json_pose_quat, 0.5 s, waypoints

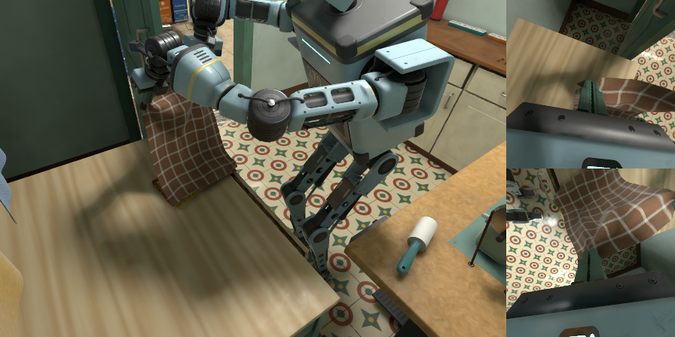R 461 -174 467, 20 6 -98, 96 19 21, 2. L 634 -93 457, 30 -42 -86, -90 -42 -11, 1. Base. Camera 649 806 974, -27 -68 -68, -94 34 4
{"right": {"position": [0.461, -0.174, 0.467], "rotation": [0.060, 0.629, 0.770, 0.089], "gripper": 0.002}, "left": {"position": [0.634, -0.093, 0.457], "rotation": [0.095, 0.804, -0.532, 0.247], "gripper": 0.001}, "base": [0.000, 0.000, 0.000]}

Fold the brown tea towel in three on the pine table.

{"right": {"position": [0.465, -0.184, 0.459], "rotation": [0.063, 0.628, 0.771, 0.087], "gripper": 0.000}, "left": {"position": [0.637, -0.102, 0.449], "rotation": [0.095, 0.804, -0.532, 0.248], "gripper": 0.000}}
